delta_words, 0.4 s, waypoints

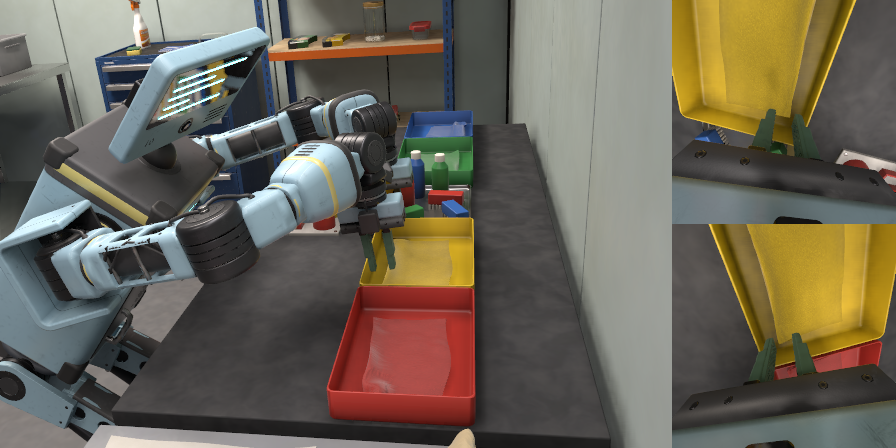R 38 547 1084, 13 99 -3, 98 -14 -17, 24. L 71 549 1282, 12 99 -1, -98 12 18, 24. Base. Camera 618, -3 39 92, 100 8 0

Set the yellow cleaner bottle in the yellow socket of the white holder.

R left 1 up 101 L left 1 up 101 away 1 tipaway 0 B500500500
